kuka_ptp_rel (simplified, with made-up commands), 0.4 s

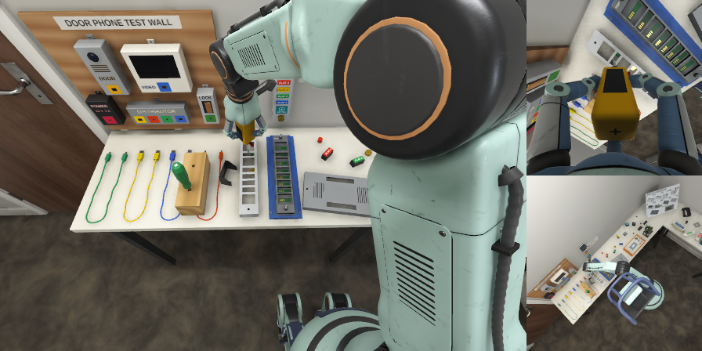R joints -29 24 90 -13 48 -152, 499 255 186, 20 1 -98, -97 -15 -20, 40, tips 0 -28 145, 26 15 146, -22 13 145. Torso joints 249. Base. Camera 43 209 682, 52 -1 -85, -1 -100 0

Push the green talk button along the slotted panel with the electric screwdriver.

PTP_REL {A1 -4.18, A2 -7.64, A3 16.06, A4 -16.17, A5 -13.48, A6 8.26}
GRIP(25.1)
SET_middle({middle_x -1.1, middle_y 0.1, middle_z 1.1})
